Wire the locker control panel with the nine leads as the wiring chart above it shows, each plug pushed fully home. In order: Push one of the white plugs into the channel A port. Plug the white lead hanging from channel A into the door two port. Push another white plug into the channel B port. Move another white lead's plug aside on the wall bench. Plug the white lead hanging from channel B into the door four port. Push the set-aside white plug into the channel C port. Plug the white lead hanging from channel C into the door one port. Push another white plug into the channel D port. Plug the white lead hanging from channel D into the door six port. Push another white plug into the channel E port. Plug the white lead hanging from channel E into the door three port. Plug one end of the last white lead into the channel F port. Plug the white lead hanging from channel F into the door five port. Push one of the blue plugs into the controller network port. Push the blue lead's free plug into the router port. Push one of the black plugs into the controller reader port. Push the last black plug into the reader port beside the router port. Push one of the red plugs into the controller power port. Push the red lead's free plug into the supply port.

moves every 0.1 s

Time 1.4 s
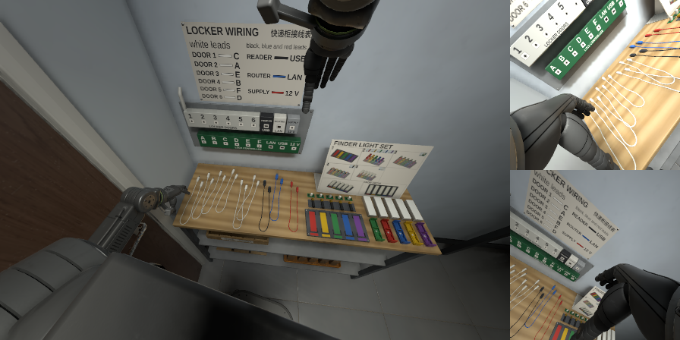C550 R524542328500600500530500595081t513490603i518589604m503590605r489590602l476588586e568486250 L423658335500600500470500405081t513510603i518411604m503411605r489410602l476412586e399611241 E517550

R501499498 L501499499
L504502496499500500500
L518513486496501499500
L543529468491502498500
L576544445486503496500
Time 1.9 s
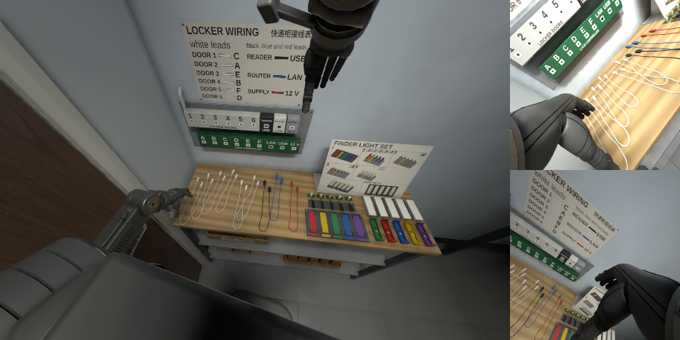C550 R524542328500600500530500595081t513490603i518589604m503590605r489590602l476588586e568486249 L428662332501600496469496405081t513510603i518411604m503411605r489410602l476412586e401612240 E517550

L609548425483504493500e545525472
L635539411482505490500e557526467
L649519405484505488500e564523465
L650495410487505487500e567518466
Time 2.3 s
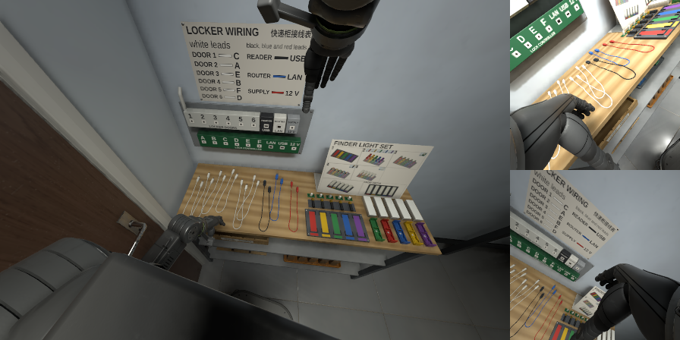C550 R524542328500600500530500595081t513490603i518589604m503590605r489590602l476588586e568486250 L466675305509597477464481409081t513510603i518411604m503411605r489410602l476412586e418621229 E517550

L636475422491503486500e563511470
L610464439494502487500e553506477
L577467458496500490500e538502484
R499500499 L544478476498500493500e522501491
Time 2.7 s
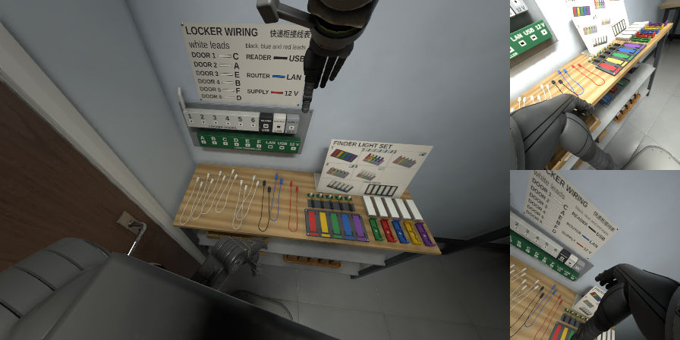C550 R524542328500600500530500595081t513490603i518589604m503590605r489590602l476588586e567486250 L505667284520593469459479411081t513510603i518411604m503410605r489410602l476412586e435624221 E517550

L519489489
hold
hold
L500499499
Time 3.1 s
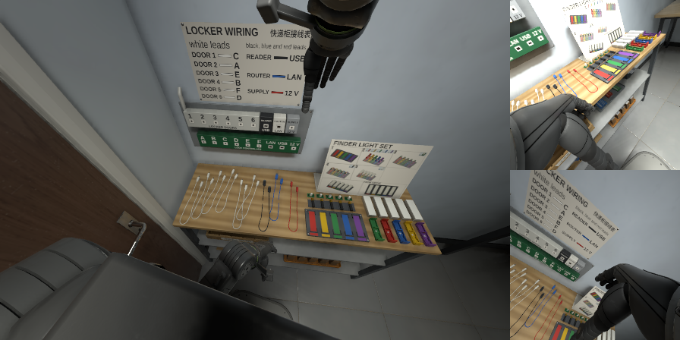C550 R524542328500600500530500595081t513490603i518589604m503590605r489590602l476588586e567486250 L510664281523592468458480411081t513510603i518411604m503410605r489410602l476412586e438624220 E517550

hold
hold
hold
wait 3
Ri499500500m500492500r500497501 L500499498
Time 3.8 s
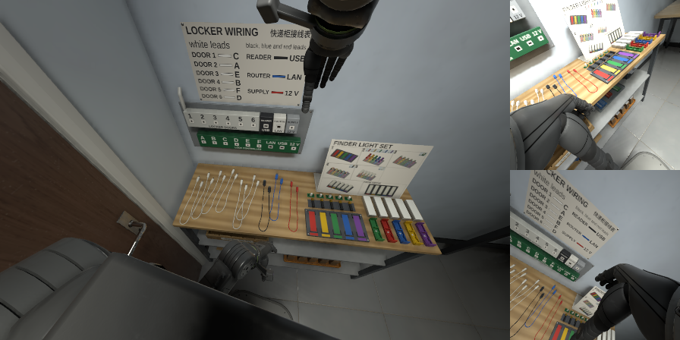C550 R524542328500600500530500595081t513490603i518589604m503589605r489590602l476588586e567486250 L510664281523592468458480411081t513510603i518411604m503410605r489410602l476412586e438624220 E517550

Ri497500500m500471494r500480499l501490505
Ri496500500m501453476r501451484l504464503
Ri496500500m502457464r502449462l506447484
Rm502476467r502466457l505457462
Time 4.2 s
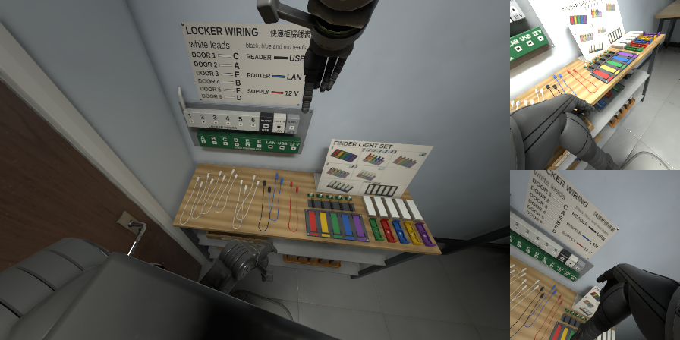C550 R524542328500600500530500595062t513490603i513589604m505540578r491537578l481542582e567486250 L510664281523592468458480411081t513510603i518411604m503410605r489410602l476412586e438623220 E517550

Rr501489471l502480462
Rm500498492
Rm500499495r500500498
Rr500500498l500501498
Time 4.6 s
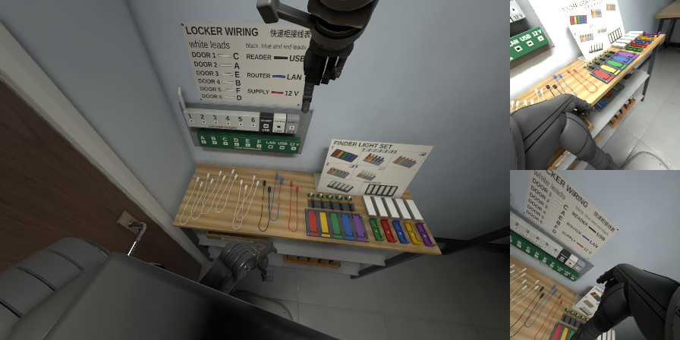C550 R524542328500600500530500595060t513489603i513588604m505536564r491533559l482532552e567486250 L510664281523592468458480411081t513510603i518411604m503410605r489410602l476412586e438623220 E517550

R500502499500498500500m500500498l501500499
R499507499498493499500e510506507
R498514499497486499500r500500498e520513514
R499520499496478498500l500500499e530523521
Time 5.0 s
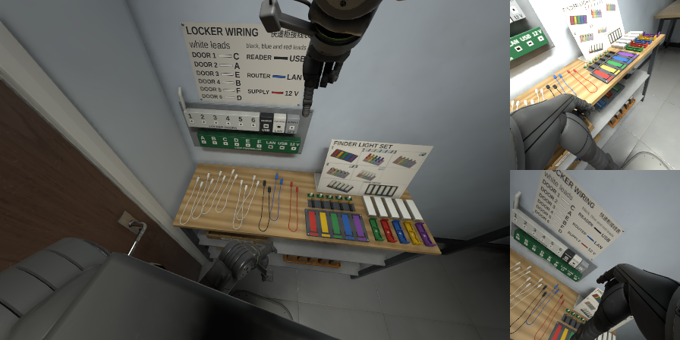C550 R524545329501600498522502598060t513489603i513588604m505536563r491533557l482533551e570487252 L510664281523592468458480411081t513510603i518411604m503410605r489410602l476412586e438623220 E517550

R500526500496472498500e540533526
R503530500497466498500r500501499e549544529
R507532502500462498500e555556529
R514532504504460498500e560567525
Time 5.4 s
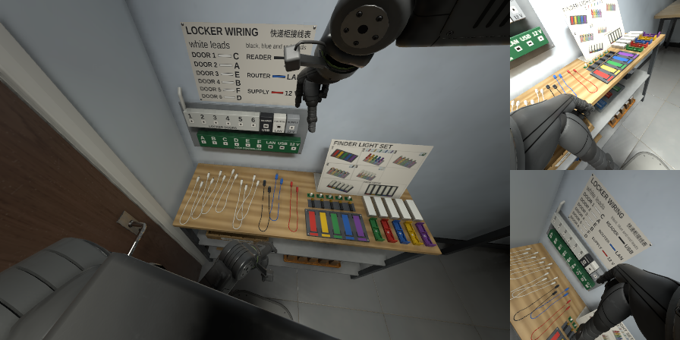C550 R525554329505600496484505599060t513489603i513588604m505536563r491534556l482533550e584500260 L510664281523592468458480411081t513510603i518411604m503410605r489410602l476412586e438623219 E517550

R523532506509461497500e561578518
R533532508514464496500e561585508
R544533510518469494500e557589496
R556533510521475491500e552589483
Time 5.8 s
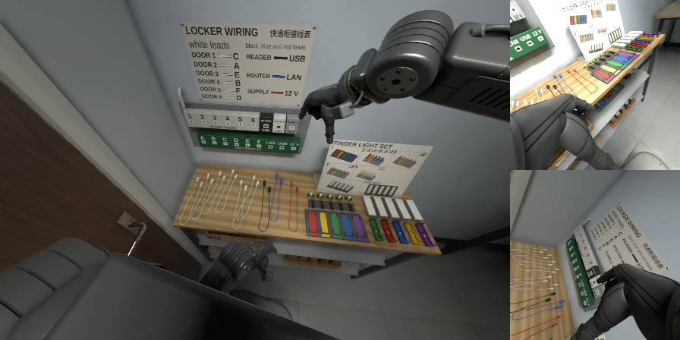C550 R535565333509599514446493584060t513489603i513588604m505536563r491534556l482533550e603525264 L510664281523592468458480411081t513510603i518411604m503410605r489410602l476412586e438623219 E517550

R565534508522480487500e546586471 L499500499
R572534504522486482500e539578462
R575533500520490478500e531567455
R574531495518494475500e524554453
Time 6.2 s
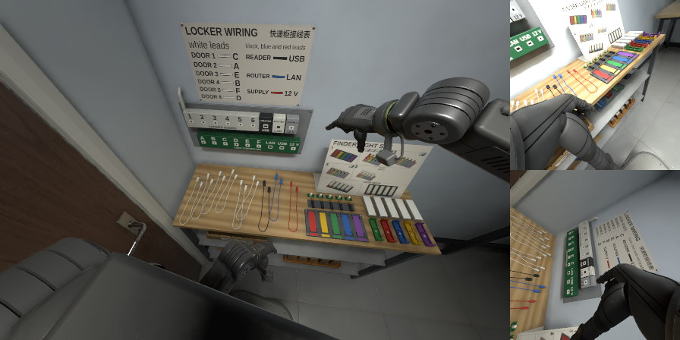C550 R559575335522589539431486571060t513489603i513588604m505536563r491534556l482533550e617551254 L510664281523592468458480411081t513510603i518411604m503410605r489410602l476412586e437623219 E517550

R568526491515496475500e518541454
R559521488511498476500e513529459
R548516488508499478500e509520466
R535511490505500483500e505514476
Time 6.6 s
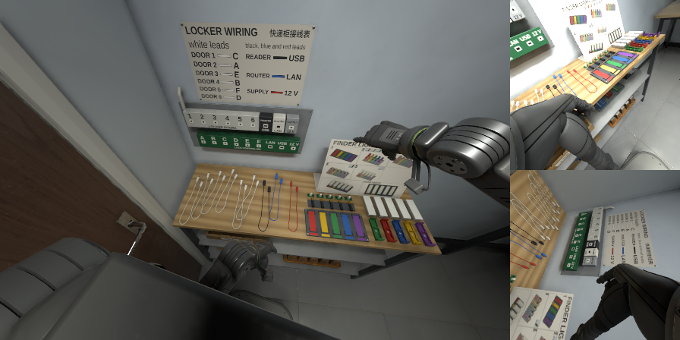C550 R579581332542575551426496568060t513489603i513588604m505536563r491534556l482533550e622563239 L510664281523592468458480411081t513510603i518411604m503410605r489410602l476412586e437623220 E517550

R521506493503500489500
hold
hold
hold
hold
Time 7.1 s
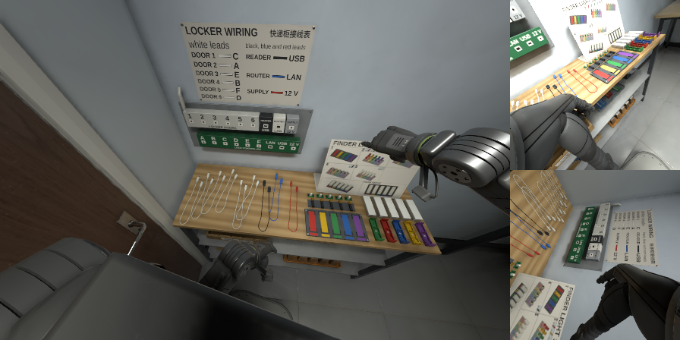C550 R583583331547571552426500568060t513489603i513588604m505536563r491534556l482533550e623565235 L510664281523592468458480411081t513510603i518411604m503410605r489410602l476412586e438623220 E517550

hold
hold
R498499498500500499500
R497498498
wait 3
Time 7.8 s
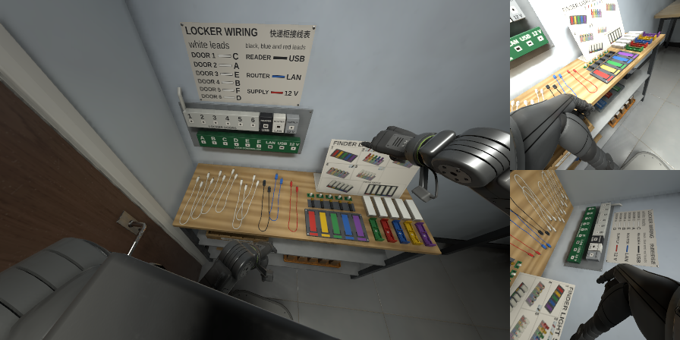C550 R583582331548571552426500568060t513489603i513588604m505536563r491534556l482533550e623565235 L510664281523592468458480411081t513510603i518411604m503410605r489410602l476412586e438623220 E517550

hold
B501501504
B502504513
B504508526
B506513540
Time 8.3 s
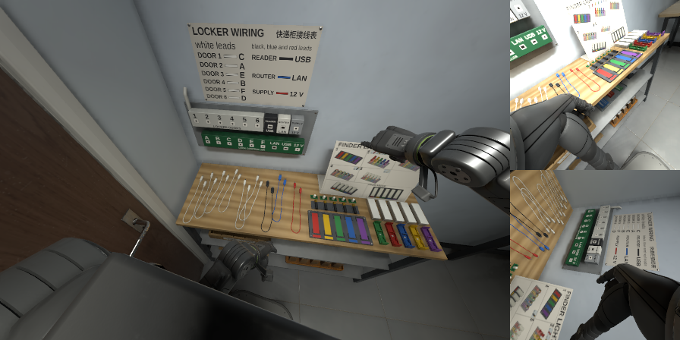C550 R582582331548571552426500568060t513489603i513588604m505536563r491534556l482533550e622565237 L509664281523592468458480411081t513510603i518411604m503410605r489410602l476412586e436624221 E517550

B508517552
B510520562
B511522570
B512524575
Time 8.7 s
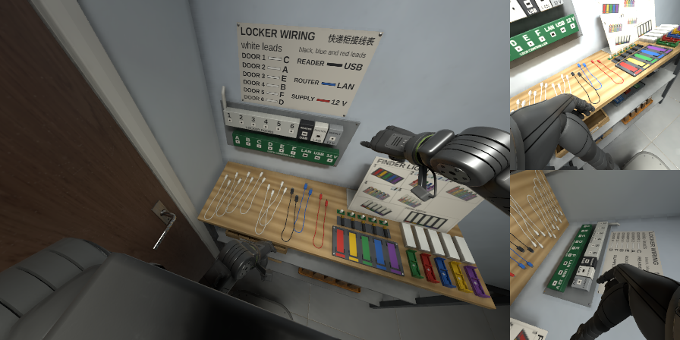C550 R582582331548571552426500568060t513489603i513588604m505536563r491534556l482533550e623565236 L509664281523592468458480411081t513510603i518411604m503410605r489410602l476412586e437623220 E517550

B512525577
B511525578
B511525576
B511523571
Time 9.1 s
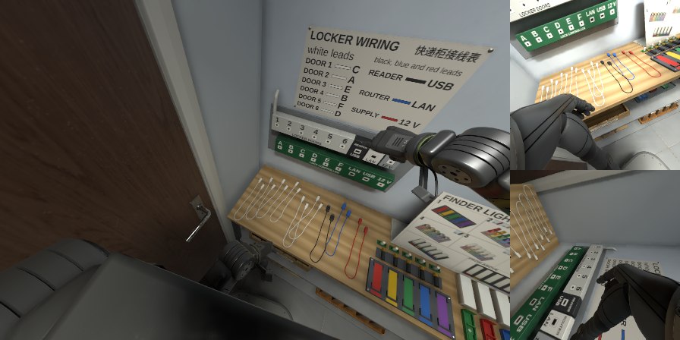C550 R582582331548571552426500568060t513489603i513588604m505536563r491534556l482533550e623565235 L510664281523592468458480412081t513510603i518411604m503410605r489410602l476412586e437623219 E517550

B510520563
B508517554
B507514543
B505510530
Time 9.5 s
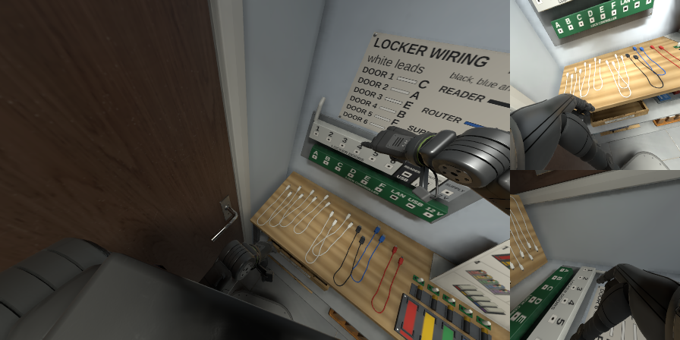C551 R583582330548571552426500568060t513489603i513588604m505536563r491534556l482533550e623565235 L510664280523592468458480412081t513510603i518411604m503410605r489410602l476412586e438623219 E517550

B503505516
hold
hold
hold
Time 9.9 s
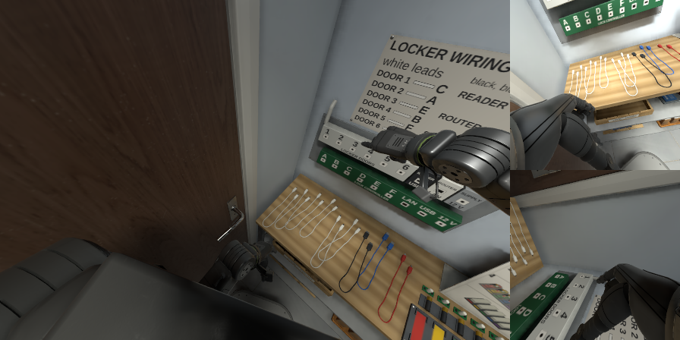C550 R583582331548571552426500568060t513489603i513588604m505536563r491534556l482533550e623565235 L510664281523592468458480411081t513510603i518411604m503410605r489410602l476412586e438623219 E517550

hold
hold
hold
hold
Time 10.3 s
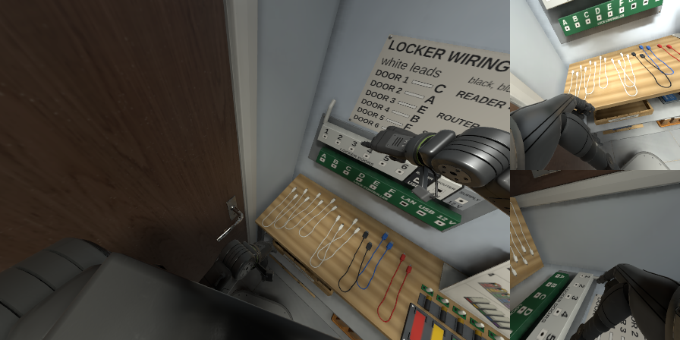C550 R583582331548571552426500568060t513489603i513588604m505536563r491534556l482533550e623565235 L510664281523592468458480411081t513510603i518411604m503410605r489410602l476412586e438623220 E517550

hold
hold
R499500499 L499501499
R498503499e500504501 L499503500e500504501
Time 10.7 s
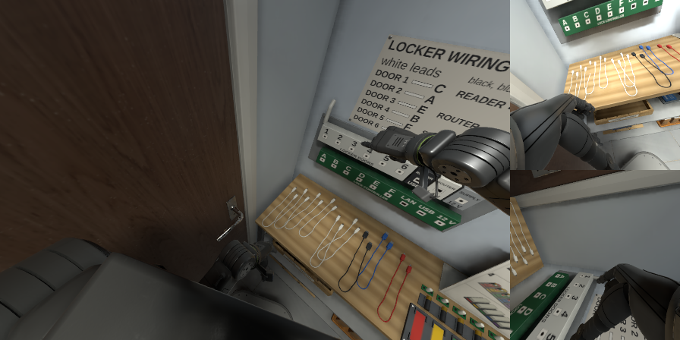C550 R583582331548571552426500568060t513489603i513588604m505536563r491534556l482533550e623565235 L510664281523592468458480411081t513510603i518411604m503410605r489410602l476412586e437623220 E517550

R498508500e500509501 L498508500e500509501
R498513499e500514500 L499513500e500515500
R499518499e500519500 L499518499e500520500
R499523499e500524500 L499523499e500524500
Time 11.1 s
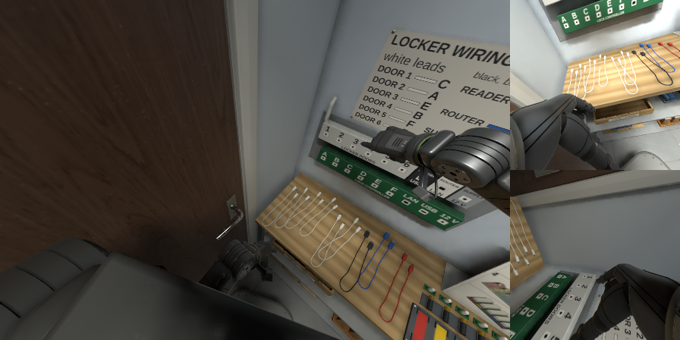C550 R583583331548571552426500568060t513489603i513588604m505536563r491534556l482533550e623565235 L510664281523592468458480411081t513510603i518411604m503410605r489410602l476412586e438623220 E517550

R499528499e500528500 L499528499e500527500
R498532499e500530500 L499533499e500528500
R498532499e500530500 L499533499e500528500
R498530499e500529500 L499531499e500528500
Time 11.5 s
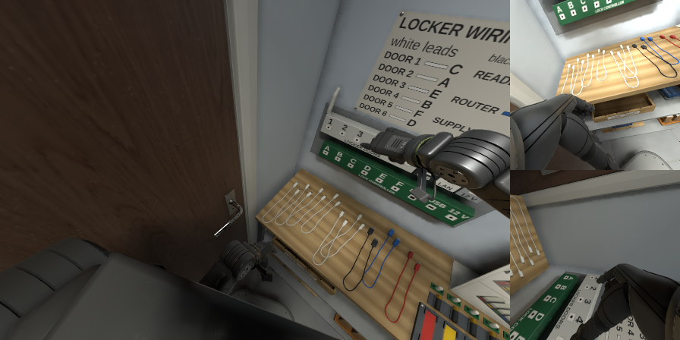C550 R583584331548571552426500568060t513489603i513588604m505536563r491534556l482533550e623565235 L510665281523592468458480411081t513510603i518411604m503410605r489410602l476412586e437623220 E517550

R499529499e500529500 L498530500e500528500
R499528499e500529500 L499529500e500528501
R499527499e500528500 L499527500e500528501
R498527500e500528501 L499527499e500528500
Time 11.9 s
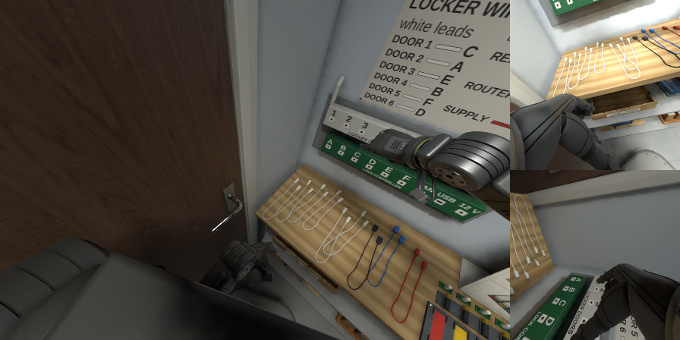C550 R583584331548571552426500568060t513489603i513588604m505536563r491534556l482533550e623566235 L510666281523592468458480411081t513510603i518411604m503410605r489410602l476412586e437623220 E517550

R498526500e500527501 L499526499e500528500
R498527499e500528501 L499528499e500528500
R499526499e500528500 L499527500e500528500
R499526499e500528500 L499526500e500528500
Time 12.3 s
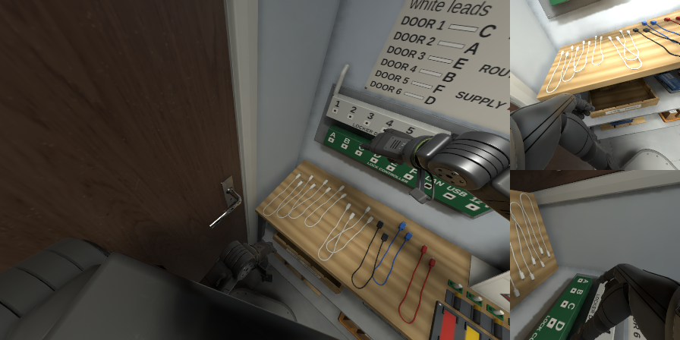C550 R583584331548571552426500568060t513489603i513588604m505536563r491534556l482533550e623565235 L510666281523592468458480411081t513510603i518411604m503410605r489410602l476412586e437623220 E517550

R499527499e500528500 L499527500e500528500
R499527499e500527500 L499527499e500528500
R498528499e500528500 L499529499e500528500
R498526499e500528501 L499527499e500528500
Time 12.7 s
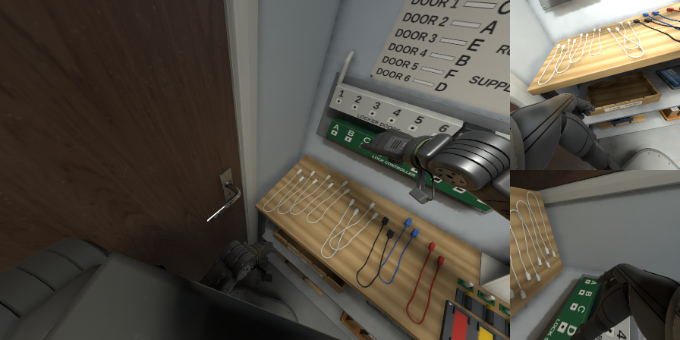C550 R583584331548571552426500568060t513489603i513588604m505536563r491534556l482533550e623565235 L510666281523592468458480411081t513510603i518411604m503410605r489410602l476412586e437623220 E517550

R498527499e500528501 L499528499e500528500
R499526500e500528501 L499526500e500528500
R499527500e500528500 L499527500e500528500
R499527500e500528500 L499527500e500528500
